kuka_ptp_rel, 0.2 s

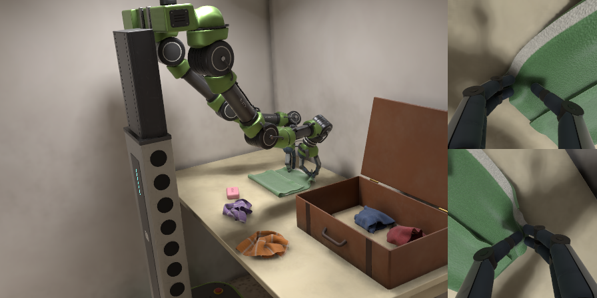R joints -13 27 62 31 -105 54, 589 -56 50, 13 1 -99, 76 -64 10, 0, tips 0 -8 146, 12 9 147, -12 9 147. L joints -4 34 43 -150 105 -132, 597 132 19, 0 0 -100, -72 -69 0, 26, tips 0 22 145, 12 -20 146, -12 -21 146. Torso joints 682. Base. Camera -509 -1608 815, 38 87 -31, 90 -43 -9

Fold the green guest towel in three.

R: PTP_REL {A1 0.00, A2 0.03, A3 -0.06, A4 0.00, A5 0.02, A6 -0.01}
L: PTP_REL {A1 -0.13, A2 -0.30, A3 0.53, A4 0.09, A5 0.15, A6 0.23}
L: GRIP(18.0)
L: SET_thumb({thumb_x 0.0, thumb_y -2.8, thumb_z -0.7})
L: SET_index({index_x 0.0, index_y 1.0, index_z 0.0})
L: SET_middle({middle_x 0.0, middle_y 1.7, middle_z -0.8})
